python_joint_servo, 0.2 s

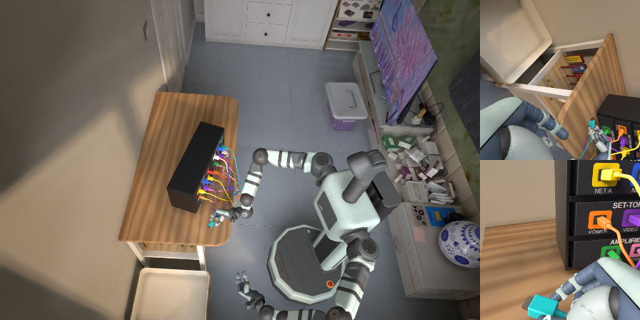R joints 78 36 71 94 34 66 26, 614 -186 55, 67 33 -66, 44 -90 0, 8, tips 13 24 105, 13 52 106, 6 37 55, -9 35 48. L joints 100 49 40 87 -22 -34 54, 557 136 187, -1 -98 18, -49 16 85, 15, tips 12 -20 105, 13 -59 106, 6 -37 62, -8 -34 55. Torso joints 713. Base. Camera 734 459 1658, -19 -52 -83, -96 26 5
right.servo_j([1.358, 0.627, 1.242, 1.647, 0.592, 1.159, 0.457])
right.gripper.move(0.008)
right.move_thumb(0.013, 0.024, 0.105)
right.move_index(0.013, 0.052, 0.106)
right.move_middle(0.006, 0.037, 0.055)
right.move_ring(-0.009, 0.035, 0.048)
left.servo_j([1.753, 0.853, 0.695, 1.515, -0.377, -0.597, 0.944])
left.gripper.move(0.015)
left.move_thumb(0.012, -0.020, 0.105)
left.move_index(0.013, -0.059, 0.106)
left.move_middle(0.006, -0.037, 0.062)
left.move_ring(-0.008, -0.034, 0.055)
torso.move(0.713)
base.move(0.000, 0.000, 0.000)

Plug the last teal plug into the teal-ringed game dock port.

right.servo_j([1.380, 0.633, 1.209, 1.668, 0.570, 1.168, 0.443])
right.gripper.move(0.000)
right.move_thumb(0.013, 0.033, 0.102)
right.move_index(0.014, 0.043, 0.103)
right.move_ring(-0.009, 0.034, 0.049)
left.move_middle(0.006, -0.037, 0.063)
left.move_ring(-0.008, -0.034, 0.056)
